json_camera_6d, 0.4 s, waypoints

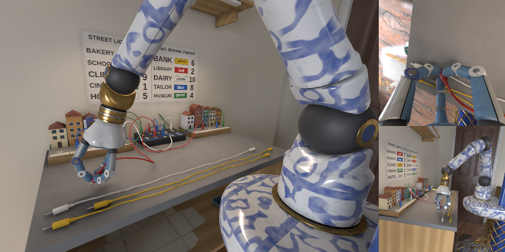R -230 126 423, -32 94 13, 87 23 44, 8, tips 0 -11 142, 11 3 133, -12 4 133. Base. Camera 279, 4 -97 -25
{"arm": {"position": [-0.230, 0.126, 0.423], "rotation": [-0.382, -0.249, 0.890, 0.868, 0.234, 0.438], "gripper": 0.008, "thumb": [0.000, -0.011, 0.142], "index": [0.011, 0.003, 0.133], "middle": [-0.012, 0.004, 0.133]}, "base": [0.000, 0.000, 0.000]}

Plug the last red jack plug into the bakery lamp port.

{"arm": {"position": [-0.231, 0.127, 0.422], "rotation": [-0.382, -0.250, 0.890, 0.869, 0.231, 0.438], "gripper": 0.000, "thumb": [0.000, -0.005, 0.139], "index": [-0.005, -0.002, 0.120], "middle": [0.003, -0.001, 0.120]}, "base": [0.000, 0.059, 0.000]}
